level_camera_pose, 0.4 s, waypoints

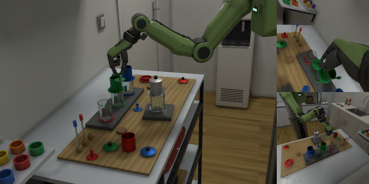R -111 483 1237, 0 100 0, -98 0 -18, 1, tips 15 36 125, 16 58 126, 7 44 67, -10 41 59. Base. Camera 709, -3 42 91, 100 6 0
R472621559500600500402500482001t500500500i500500500m500500500r500500500 B500500500

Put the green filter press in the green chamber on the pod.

R467621577500600500400500503000t501508498i501493498m500500501
